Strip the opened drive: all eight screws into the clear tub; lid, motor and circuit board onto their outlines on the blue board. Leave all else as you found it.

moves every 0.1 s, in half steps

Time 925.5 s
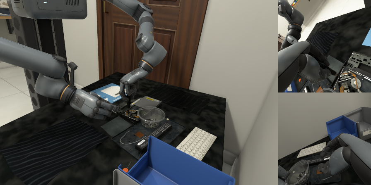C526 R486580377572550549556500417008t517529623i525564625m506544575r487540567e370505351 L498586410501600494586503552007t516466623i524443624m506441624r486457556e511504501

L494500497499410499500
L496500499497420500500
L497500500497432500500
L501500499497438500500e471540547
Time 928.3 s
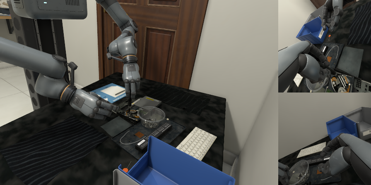C526 R486580377572550548556500417008t517529623i525564625m506544575r487540567e370505351 L499583409507600497490504599007t517466623i524443624m506441624r486457556e491525524

L507494501500586503500
L504492499499582501500
L496492496497582503500
L487490493500580503500
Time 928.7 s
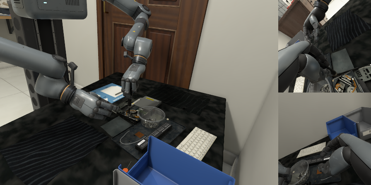C526 R486580377572550548556500417008t517529623i525564625m506544575r487540567e370505351 L498582409504600494549504587007t517466623i524443624m506441624r486457556e509504517

L491494497500580503500
L501498504500584503500
L510500507499580504500
L507500504499552504500
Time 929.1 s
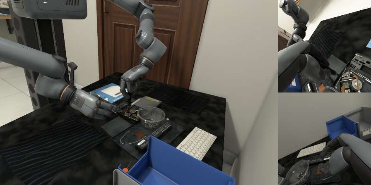C526 R486580376572550548556500417008t517529623i525564625m506544575r487540567e370505351 L499583410499600493588504547007t517466623i524443624m506441624r486457556e512501504

hold
L500498500500504500500
hold
Ri500501500
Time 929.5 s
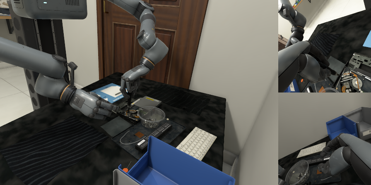C526 R486580377572550548556500417008t517529623i525564625m506544575r487540567e370505351 L499583410499600493590504543007t517466623i524443624m506441624r486457556e512501502

Rt514505500i501513501m500500505r500500501
Rt538522492i504539498m500511531r500501518
Rt549540478i506557487m500554549r499523545
Rt535553463i507561472m500597527r494573546
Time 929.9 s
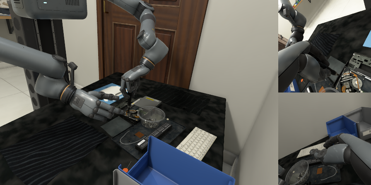C526 R486580377572550549556500417020t564557611i530612619m506574621r487550602e370505351 L499583410499600493590504543007t517466623i524443624m506441624r486457556e512501502

Rt503554458i504536479m500595492r491599511
Ri502517487r493577484
Rt492514490i501506493m500511492r497526487
Rt496501501i500499500m500491507r500503498
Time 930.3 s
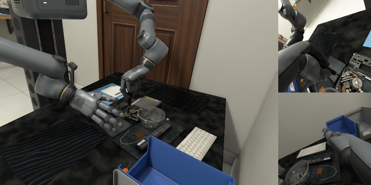C526 R486580376572550548556500417027t563600576i533640600m506647607r479637604e370505351 L499583410499600493590504543007t517466623i524443624m506441624r486457556e512501502

Rt495493510i499491508m500450522r502478514
Rt487486515i497477518m500407498r507426509
Rt479481514m500409457r508404470
Rt480486508i498481511m500445443r505430445
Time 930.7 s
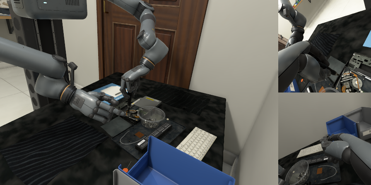C526 R486580377572550549556500417000t549587591i531621615m506554607r486561612e370505351 L499583410499600493590504543007t517466623i524443624m506441624r486457556e512501502

Rt487492504i499491505r501475452
Rt495495502i499494503m500498488
Rt498497501m500500494r500500493
Rm500501495r500501495
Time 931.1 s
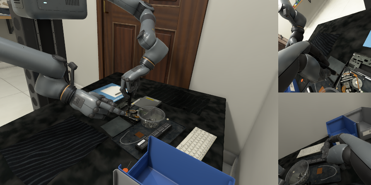C526 R486580376572550548556500417000t536578594i530610621m506539567r487537563e370505351 L499583410499600493590504543007t517466623i524443624m506441624r486457556e512501502

R497502506493498501500t499499500r500501496
R494506511489494503500
R492510520482490507500
R492514528473486510500
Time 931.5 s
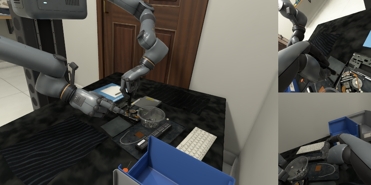C526 R484582379568556547559495420000t536577594i530610621m506540565r487537560e371504350 L499583410499600493590504543007t517466623i524443624m506441624r486457556e512501502

R489516534469482512500 Lt504465483m500521487
R488516535469482512500
R486518534468482510500
R488518535468482510500
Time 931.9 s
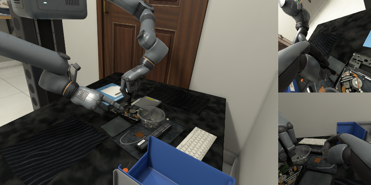C526 R481586387556573539572481433000t535577594i530610621m506540565r487537560e376502349 L499583410499600493590504543007t516466623i524443624m506441624r486457556e512501502

R489518534469482512500
R488518535469482512500
R486518537469482512500
R486518537469484512500
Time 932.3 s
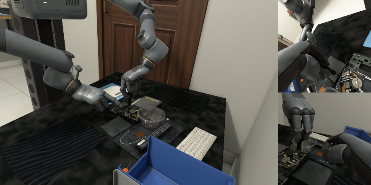C526 R478591394545585527582473449000t535577594i530610621m506540565r487537560e383501348 L499583410499600493590504543007t516466623i524443624m506441624r486457556e512501502

R488518538466484512500
R488518535466482512500
R488520535469482512500
R488520535469484512500
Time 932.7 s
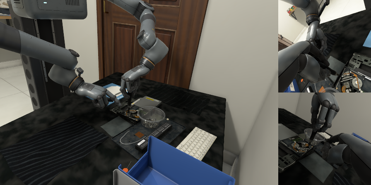C526 R475595401536593512589470465000t535577594i530610621m506540565r487537560e391502350 L499583410499600493590504543007t516466623i524443624m506441624r486457556e512501502

R486520537469484512500
R488518538469482512500
R490520535469482512500
R497524531470484510500
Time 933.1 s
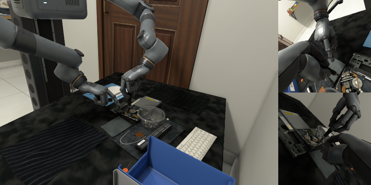C526 R472600409527596491595472486000t535577594i530610621m506540565r487537560e400505353 L499583410499600493590504543007t516466623i524443624m506441624r486457556e512501502

R514530525479490507500e533528529
R533538518487494504500e516540532
R540538511e512536531
R537534505e516526527
